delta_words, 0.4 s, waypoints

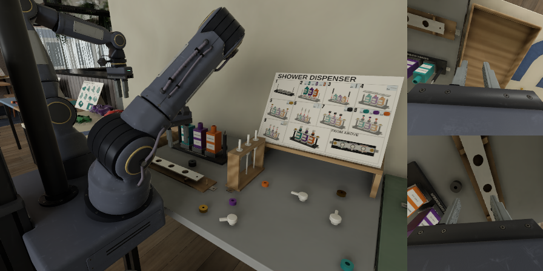R -106 322 807, 1 100 0, -83 1 -56, 58. L -364 162 987, 0 100 0, -88 0 48, 29. Base. Camera 444, -1 35 94, 100 2 0

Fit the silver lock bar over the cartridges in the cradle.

R left 33 down 38 near 14 ccw 17 L right 0 B500500500
